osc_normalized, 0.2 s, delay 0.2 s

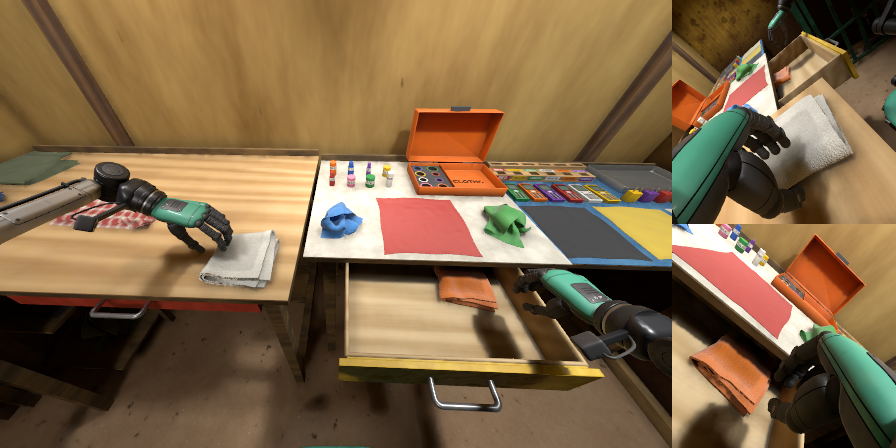R 423 -407 821, 35 1 -94, 93 6 35, 20, tips 15 29 124, 21 64 126, 4 64 126, -12 65 121, -28 67 109. L 529 298 866, -2 -25 -97, 4 97 -25, 47, tips 15 -15 124, 21 -78 126, 4 -78 125, -12 -78 122, -28 -80 109. Base. Head 0 32. Camera 165 0 1261, 75 0 -66, 0 -100 0

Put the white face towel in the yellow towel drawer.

[0.000, 0.000, 0.000, 0.000, 0.000, 0.000, 0.59, 0.000, 0.000, 0.000, 0.000, 0.000, 0.000, 0.000, 0.000, 0.000, 0.000, 0.000, 0.000, 0.000, 0.000, 0.000, 0.000, -0.012, -0.047, 0.000, 0.000, 0.000, 0.03, 0.000, 0.000, 0.000, 0.000, 0.000, 0.000, 0.000, 0.000, 0.000, 0.000, 0.000, 0.000, 0.000, 0.000, 0.000, 0.000, 0.000, 0.000, 0.000, 0.000]
